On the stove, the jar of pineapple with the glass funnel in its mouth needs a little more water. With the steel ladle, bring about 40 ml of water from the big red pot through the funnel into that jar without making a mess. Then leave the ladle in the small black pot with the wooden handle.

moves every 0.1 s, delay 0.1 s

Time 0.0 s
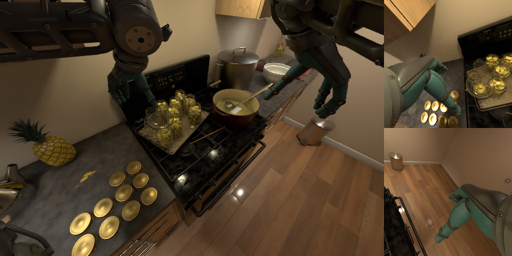C547 R558547317496599509595507470096t515488623i521606624m504606625r487607622e543518232 L455561336509599506591495458096t515512623i521394624m504394625r487393622e393514281 E531547

hold
L500498498501500499500
L500496495503500498500
L501492491506500497500
L501488487509500495500
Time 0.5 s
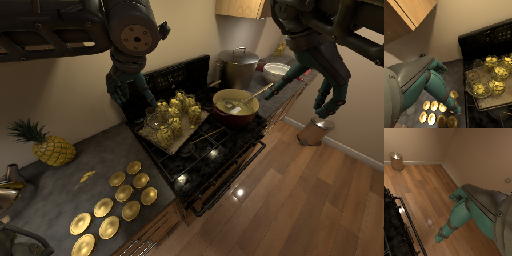C547 R558547317496599509595507470096t515488623i521606624m504606625r487607622e543518232 L455559334510599509591494458096t515512623i521394624m504394625r487393622e392514280 E531547

L501485483511499493500
L501483480512499493500
L502482479513499493500
L502482479514499492500
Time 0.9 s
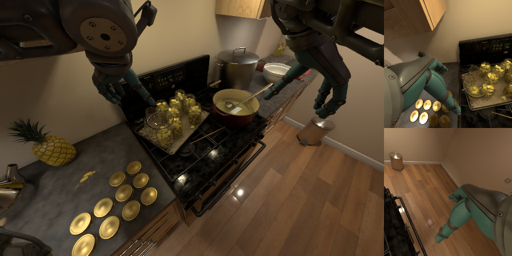C547 R558547317496599509595507470096t515488623i521606624m504606625r487607622e543518232 L456552327520595526590493458096t515512623i521394624m504394625r487393622e386514274 E531547

L501482479514499492500
L501482479514500492500
L502482479513500492500
L499500501500500500500
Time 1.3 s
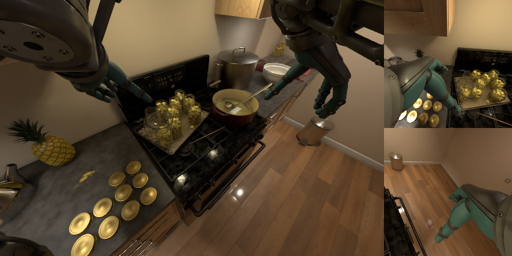C547 R558547317496599509595507470096t515488623i521606624m504606625r487607622e543518232 L457546320528586542590491457096t515512623i521394624m504394625r487393622e379515267 E531547

hold
L499500500
hold
hold
L499500500
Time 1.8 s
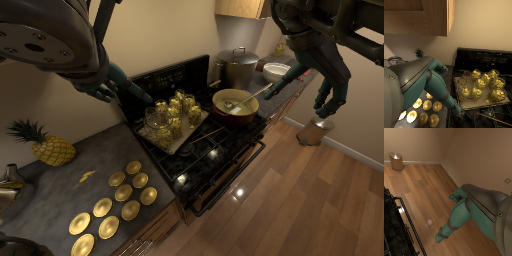C547 R558547317496599509595507470096t515488623i521606624m504606625r487607622e543518232 L457546320529586542590491457096t515512623i521394624m504394625r487393622e379515267 E531547

Le501497495
Le502495491
Le502494490
hold
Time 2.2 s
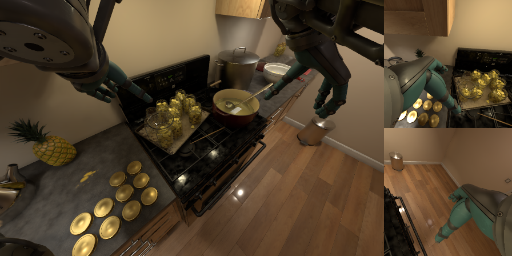C547 R558549315496599509595507470096t515488623i521606624m504606625r487607622e543520229 L457547318529586542590491457096t515512623i521394624m504394625r487393622e380515263 E531547

hold
hold
hold
L499506501
L498512502
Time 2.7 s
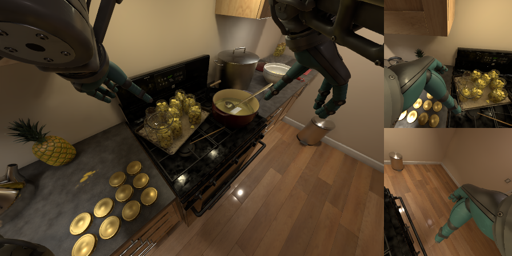C547 R558547317496599509595507470096t515488623i521606624m504606625r487607622e543518232 L457546320529586542590491457096t515512623i521394624m504394625r487393622e380513264 E531547

L497518503
L497521504
L497520504
L498515503
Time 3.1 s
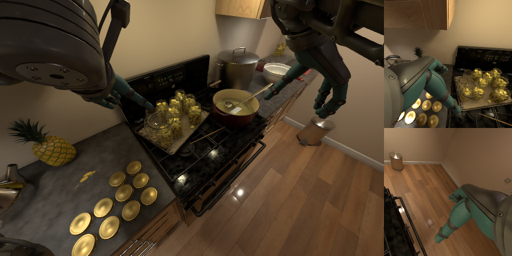C547 R558547317496599509595507470096t515488623i521606624m504606625r487607622e543518232 L456553321529586542590491457096t515512623i521394624m504394625r487393622e378515266 E531547

L498508502
L498503503
hold
L499498502500500500500
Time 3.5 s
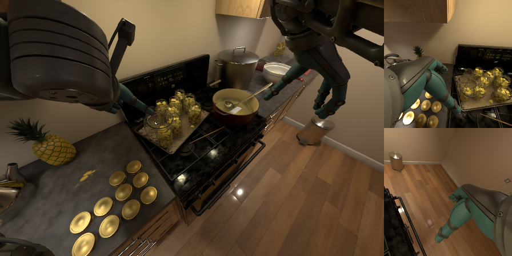C547 R558547317496599509595507470096t515488623i521606624m504606625r487607622e543518232 L456557322528586543590492457096t515512623i521394624m504394625r487393622e378515267 E531547

R499499502 L499498502
hold
hold
hold
L499499502500500500500e501498497
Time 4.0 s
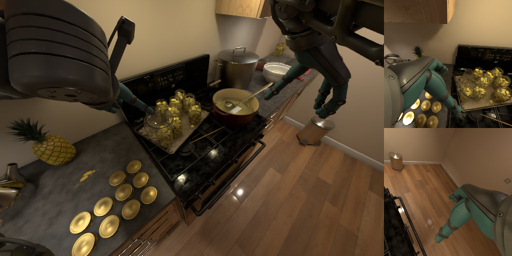C547 R558549315496599509595507470096t515488623i521606624m504606625r487607622e543519230 L456558319528586543590492457096t515512623i521394624m504394625r487393622e378517264 E531547

Le502495493
Le503493490
hold
hold
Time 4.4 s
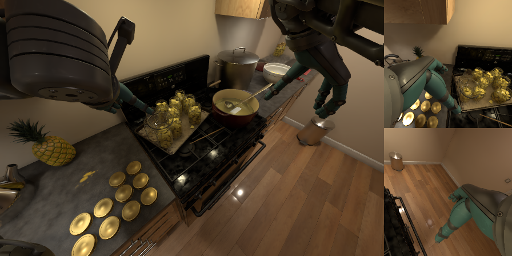C547 R558547317496599509595507470096t515488623i521606624m504606625r487607622e543518232 L456556322528586543590492457096t515512623i521394624m504394625r487393622e379514264 E531547

hold
hold
hold
B503499500
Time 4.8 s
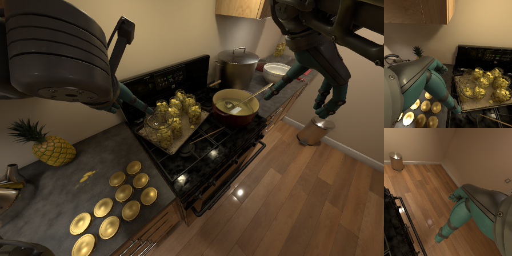C547 R558547317496599509595507470096t515488623i521606624m504606625r487607622e543518232 L456556322528586543590492457096t515512623i521394624m504394625r487393622e379513263 E531547

B512496500
B527491500
B540487500
B548484501
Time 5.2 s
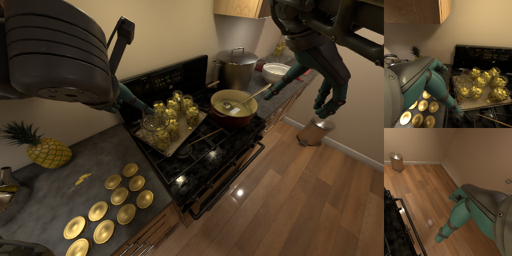C547 R567544317496599509595507470096t515488623i521606624m504606625r487607622e550514230 L465553322528586543590492457096t515512623i521394624m504394625r487393622e386510262 E531547

B548484501
B542486500
B530490500
B514495500
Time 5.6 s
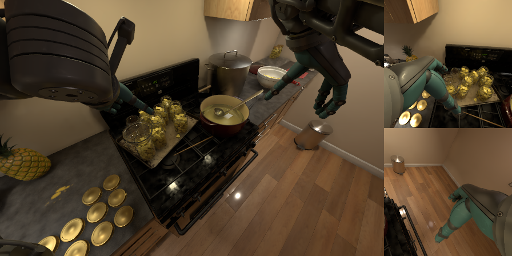C547 R563548313496599510595507471096t515488623i521606624m504606625r487607622e546519226 L460557318528586543590492457096t515512623i521394624m504394625r487393622e382514257 E531547

hold
hold
hold
hold
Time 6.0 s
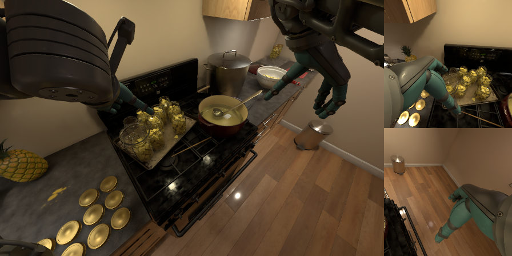C547 R565540315496599509595507470096t515488623i521606624m504606625r487607622e550511230 L463549320528586543590492457096t515512623i521394624m504394625r487393622e387506262 E531547

hold
hold
E505497
E524487
E555470
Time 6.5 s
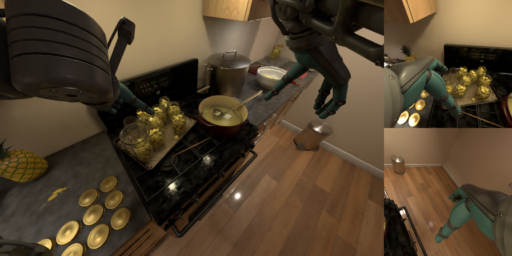C547 R566540315496599509595507470096t515488623i521606624m504606625r487607622e550511230 L463549320528586543590492457096t515512623i521394624m504394625r487393622e386506262 E531547

E589452
E616437
E631428
E632428
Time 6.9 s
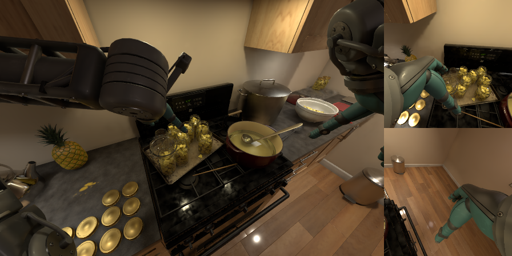C539 R580546290498599510585507447096t515488623i521606624m504606625r487607622e544516211 L482555321538586534576492435096t515512623i521394624m504394625r487393622e393512284 E549537

E617436
E588452
E552472
hold
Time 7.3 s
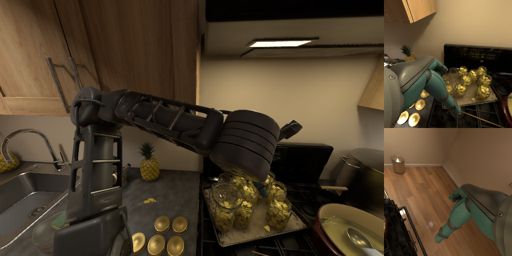C523 R605558240504599510545507411096t515488623i521606624m504606625r487607622e533528192 L537567317550586510532492406096t515512623i521394624m504394625r487393622e441524331 E579521

hold
hold
hold
hold
hold
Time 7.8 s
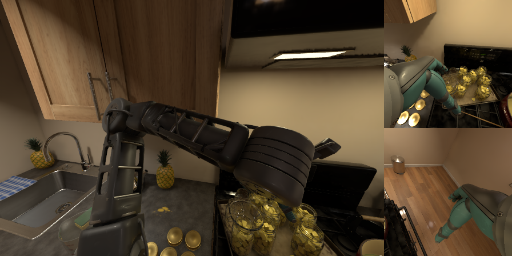C517 R607557231505599509535507406096t515488623i521606624m504606625r487607622e530528191 L548567315551586504521492403096t515512623i521394624m504394625r487393622e454524340 E584518

B500500501
B501500506
B504499516
B507497528
B510496539
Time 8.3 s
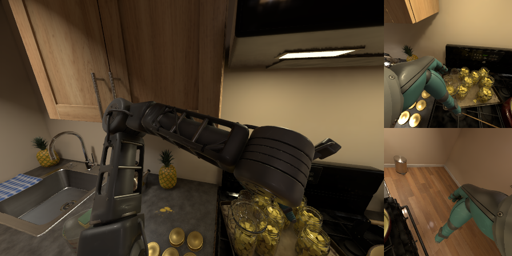C517 R607558233505599509536507407096t515488623i521606624m504606625r487607622e530528191 L547567316551586504522492403096t515512623i521394624m504394625r487393622e455524340 E584518

B513496549
B515494558
B516492565
B518491570
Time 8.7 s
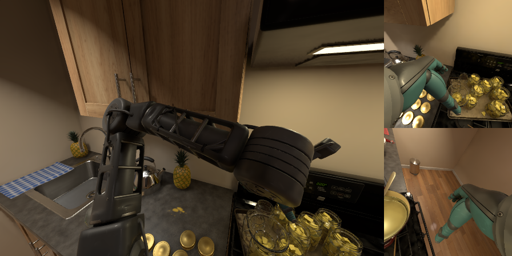C518 R611556230505599509536507407096t515488623i521606624m504606625r487607622e533527188 L551566314551586504522492403096t515512623i521394624m504394625r487393622e459523338 E584518

B519489574
B518487577
B518486579
B517486578
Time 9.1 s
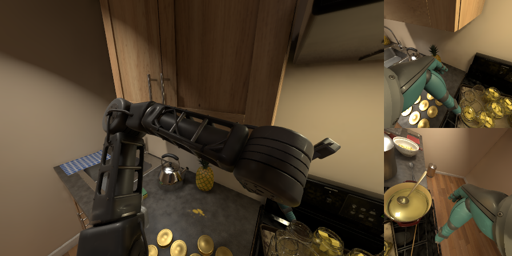C518 R607558234505599509536507407096t515488623i521606624m504606625r487607622e529529192 L546567317551586504522492403096t515512623i521394624m504394625r487393622e455524342 E584518

B515485576
B513485571
B512486566
B510487559
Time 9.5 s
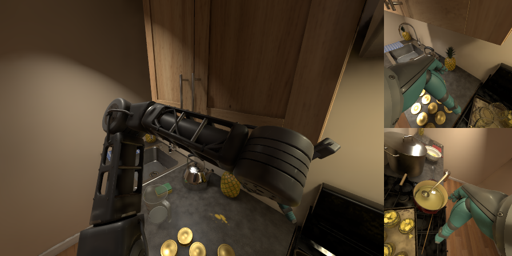C518 R605557229505599509537507407096t515488623i521606624m504606625r487607622e528528186 L545566312551586505523492403096t515512623i521394624m504394625r487393622e453524336 E584518

B508488551
B506490542
B504493531
B502496520
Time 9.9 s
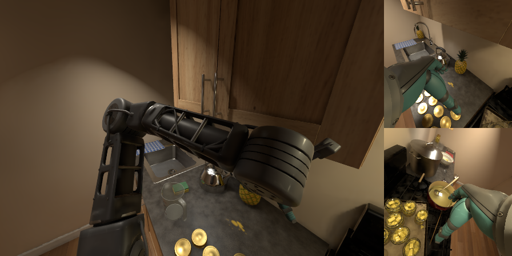C518 R605557227505599509535507407096t515488623i521606624m504606625r487607622e528528186 L545566311551586504522492403096t515512623i521394624m504394625r487393622e453524336 E584518

B501498509
hold
hold
hold
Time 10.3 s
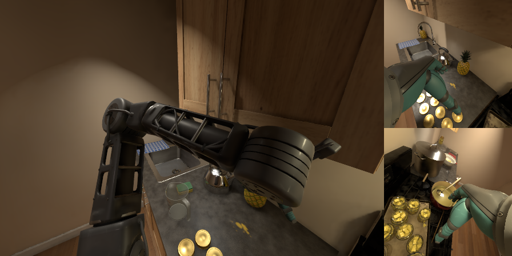C518 R605557226505599509534507406096t515488623i521606624m504606625r487607622e528528186 L546566310551586504520492402096t515512623i521394624m504394625r487393622e453524336 E584518

hold
hold
E497501
E483504
E459511
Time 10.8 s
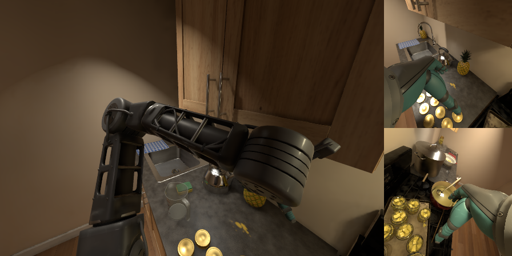C518 R605557226505599509535507406096t515488623i521606624m504606625r487607622e528528186 L546566310551586504521492402096t515512623i521394624m504394625r487393622e453523335 E583518

E429519
E400527
E375533
E355539
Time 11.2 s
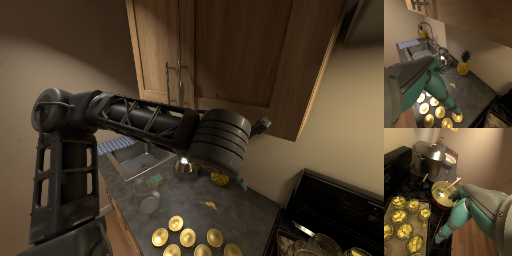C522 R602554255503599510557507418096t515488623i521606624m504606625r487607622e537525198 L524564322548586516544492411096t515512623i521394624m504394625r487393622e428521324 E566523

E341542
E333545
E333545
E340543
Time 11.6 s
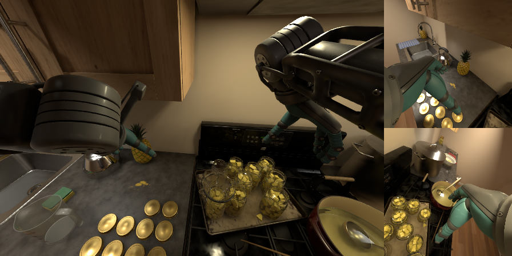C532 R563551313496599510595507470096t515488623i521606624m504606625r487607622e548522228 L461560318528586543590492457096t515512623i521394624m504394625r487393622e384517260 E526533

E354539
E374534
E399527
E428519
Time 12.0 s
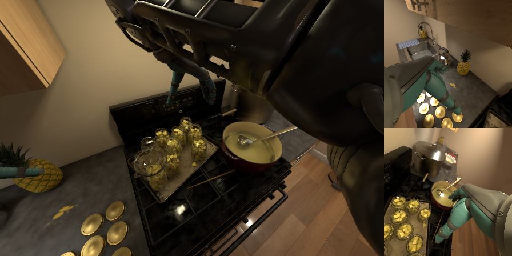C542 R500546336491599505594507534096t515488623i521606624m504606625r487607622e540517259 L416555277496586551598492520096t515512623i521394624m504394625r487393622e390512184 E491543

hold
hold
hold
hold
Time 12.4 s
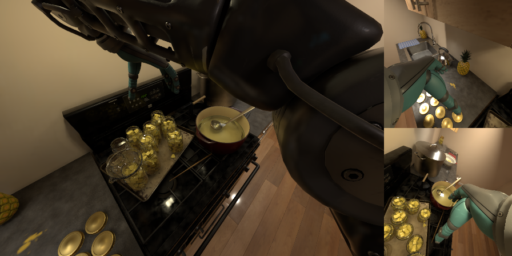C546 R472545335490599503583507556096t515488623i521606624m504606625r487607622e529516269 L404554258484586549590492543096t515512623i521394624m504394625r487393622e401512161 E480546

hold
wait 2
R506503502502502502500t500506501i500494501m500493500r500493500
R514506504504503504500t500512501i500488501m500488500r500488500e526489508
R524509507506505506500t500512501i500486501m500488500r500488500e542488514
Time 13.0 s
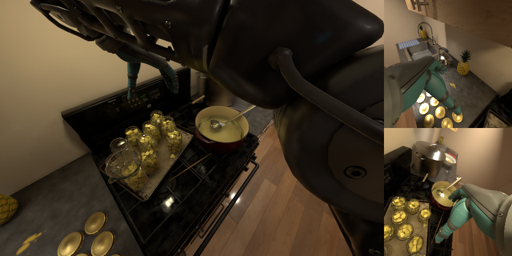C546 R472546335489599504583507555096t515489623i521604625m504605625r488605622e530515269 L404554257484586548590492544096t515512623i521394624m504394625r487393622e402512161 E479546

R531512509508507508500t500512500i500489500m500488500r500488500e552489516
R537515510510509510500t500512500i500489500m500488500r500488500e558492515
R540518510510509511500t500512500i500489500m500488500r500488500e561498515
R542518510511509512500t500512500i500489500m500488500r500488500e559500510
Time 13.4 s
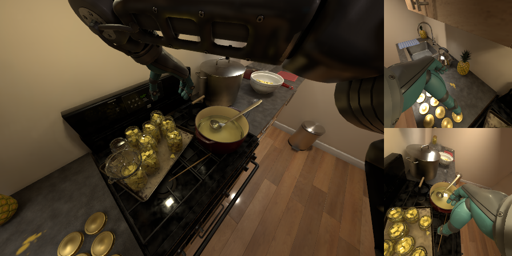C546 R484551339478596517587511548067t515505624i521587626m504588625r488588622e552511276 L404554257484586549590492544096t515512623i521394624m504394625r487393622e402512160 E479546

R542518511511510512500t500507500i500497500m500498500r500495500e555502505
R542520511511510511500t500502500i500496500m500496500r500496500e552509507
R541520512511510511500m500499500e551515507
R541519512511510512500t501511499i500491499m500494499e550521508
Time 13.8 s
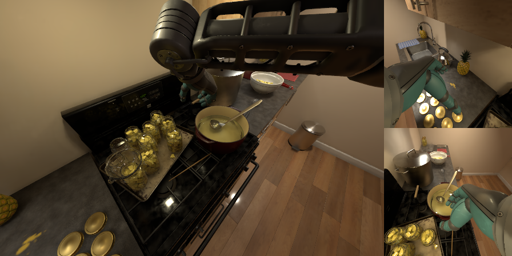C546 R502559344466586537591520538048t515516624i521579626m504580625r488578622e577512279 L404554257484586549590492544096t515512623i521394624m504394625r487393622e402512160 E479546

R542519511511510512500t500502500i500499500m500498500e549524506
R541519511511510511500t500508499i500496499m500497499e547529506
R541520512510510511500t499496500i500503500m500501500e544531503
R541520512510511512500e543536502
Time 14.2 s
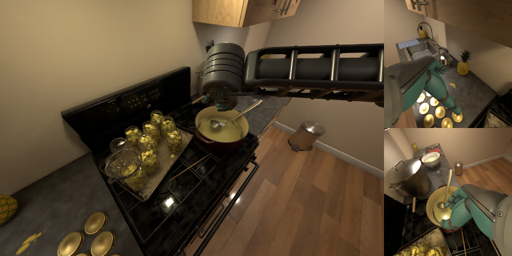C546 R520566350458572556591531528039t515521624i521574625m504575625r488577622e598523282 L404554257484586549590492544096t515512623i521394624m504394625r487393622e402512160 E479546

R541520512511511512500e540536498
R540520512511510511500e538538495
R540520512511510511500i500501500e536540492
R540520512512510512500e533543490
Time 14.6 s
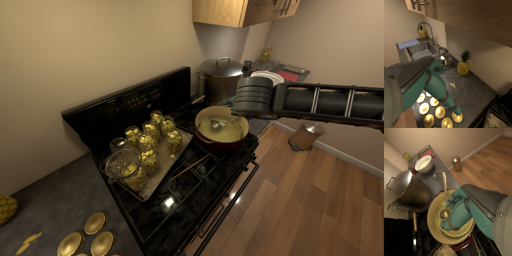C546 R537575356457554573588543520043t515518624i521575625m504576625r488577622e616539281 L404555257484586549590492544096t515512623i521394624m504394625r487393622e402512161 E479546

R540520512512510512500e530542487
R540520513511510511500
R539521514511510511500
R539522514511510512500
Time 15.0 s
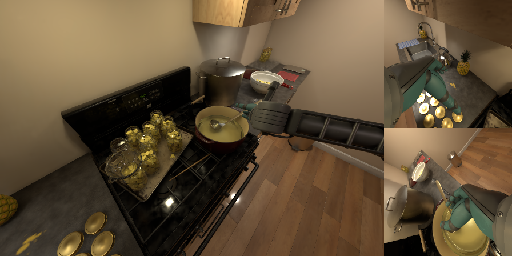C546 R555582362461533586582555516044t515517624i521576625m504576625r488577622e630556275 L404554257484586549590492544096t515512623i521394624m504394625r487393622e402512161 E479546

R539522514511510512500
R539523515511510511500
R537525516511510511500
R529528517509508509500
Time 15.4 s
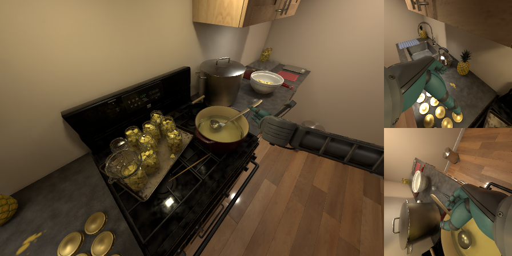C546 R573591369471511595574566514044t515517624i521576625m504576625r488577622e637568267 L404554257484586548590492544096t515512623i521394624m504394625r487393622e402512161 E479546

R519529518506506507500
R508524516
R501517512501501501500
R499509506
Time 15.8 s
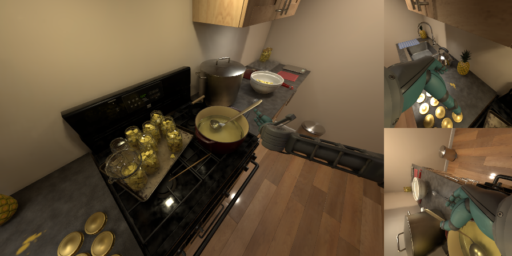C546 R582603376479499598568572515044t515517624i521576625m504576625r488577622e637570268 L404554257484586548590492544096t515512623i521394624m504394625r487393622e402512161 E479546

R499503502
hold
hold
R498500504t500505500i500496500m500496500r500495500
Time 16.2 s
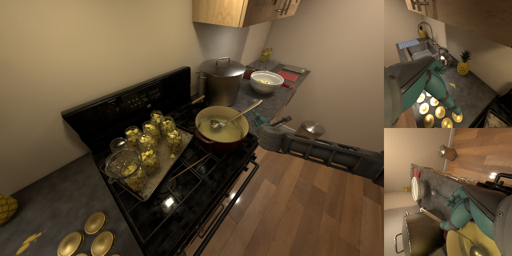C546 R582605378480499598568572515044t515517624i521576625m504576625r488577622e636570269 L404554257484586548590492544096t515512623i521394624m504394625r487393622e402512161 E479546

R496500509500499500500e496501507
R494500515i500496500m500496500r500495500
R494502519500499500500t500504500i500496500m500496500r500495500
R494500522501499500500i500496500m500496500
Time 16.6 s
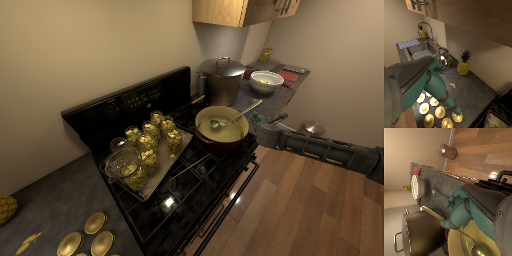C546 R580605382479499598568572516035t515522624i521572625m504572625r488571622e634569272 L404554257484586548590492544096t515512623i521394624m504394625r487393622e402512161 E479546

R495500521t500503500i500496500m500496500
R496499517t500503500i500499500m500499500
R497500512t501511498i500494499m500498500
R499501506t500503500i500499500m500499500
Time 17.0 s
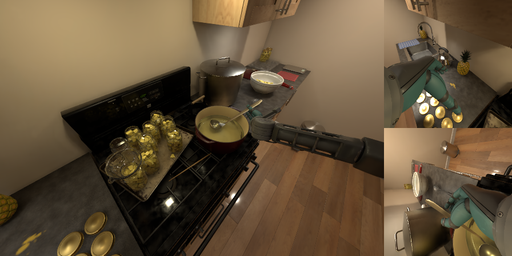C546 R578605391478498598568572517027t515526624i521568625m504568625r488568622e629567278 L404554257484586548590492544096t515512623i521394624m504394625r487393622e402512161 E479546

R499500502t501508498i500495499m500497499
Rt500495501i500502501m500500501
hold
Rt499500502i500497501m500496501r500495500
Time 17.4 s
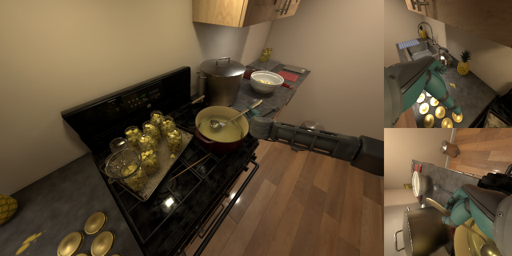C546 R577605392478498598568572517021t516530623i521565625m504567625r488568622e628567280 L404554257484586548590492544096t515512623i521394624m504394625r487393622e402512161 E479546

Rt500503501
Rt500505500i500494500m500494500r500495500
Rt500506500i500494500m500494500r500495500
Rt500506500i500494500m500494500r500495500
